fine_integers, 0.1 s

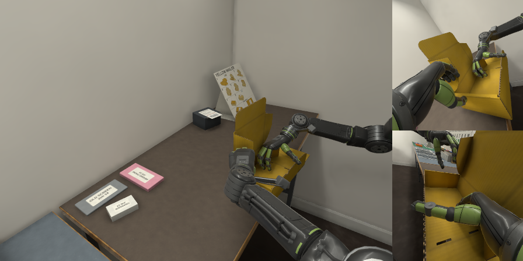R 501 -165 818, -6 48 -88, 76 59 27, 50, tips 108 9 80, 21 66 126, 4 81 125, -12 81 121, -32 57 108. L 559 11 917, 7 -59 -81, -24 78 -59, 54, tips 15 -12 124, 22 -82 125, 3 -80 125, -13 -82 122, -28 -84 109. Base. Camera 422 644 1396, 41 -79 -46, -90 -44 -4
50061,-16532,81791,-11652,-25639,-6204,4974,10779,862,8044,2144,6575,12568,442,8096,12524,-1241,8072,12108,-3174,5651,10773,55934,1060,91685,3939,-29550,9752,5426,1480,-1165,12401,2165,-8200,12463,322,-7981,12503,-1304,-8204,12176,-2771,-8434,10903,0,0,0

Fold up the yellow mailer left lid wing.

49903,-16494,80693,-11578,-25882,-6260,5357,9511,461,9604,2081,6635,12498,446,8081,12523,-1245,8077,12104,-3363,5792,10825,55483,3566,91853,3914,-29583,9733,5530,1478,-1144,12400,2141,-8199,12503,366,-8232,12478,-1318,-8257,12166,-2776,-8447,10901,1,-10,-2
